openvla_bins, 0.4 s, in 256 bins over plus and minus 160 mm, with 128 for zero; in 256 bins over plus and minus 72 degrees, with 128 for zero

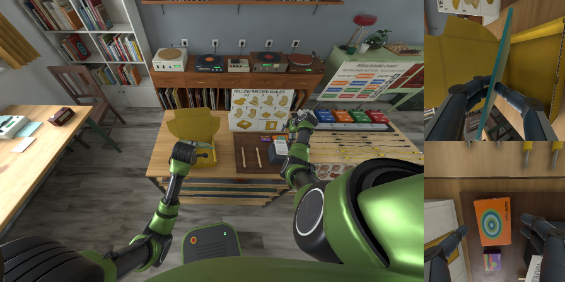R 511 -33 982, 0 58 81, 7 81 -58, 90, tips 0 -54 145, 12 53 147, -12 53 147. L -96 29 774, 5 -36 93, -3 93 36, 0, tips 0 6 143, 12 -8 146, -12 -10 146. Base. Head -10 54. Camera 833, 0 -59 -81

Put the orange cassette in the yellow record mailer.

129 138 143 128 128 128 182 128 128 128 128 128 128 128 128 128 131 122 161 128 126 126 0 128 128 128 128 128 128 128 128 128 128 128 128 128 128
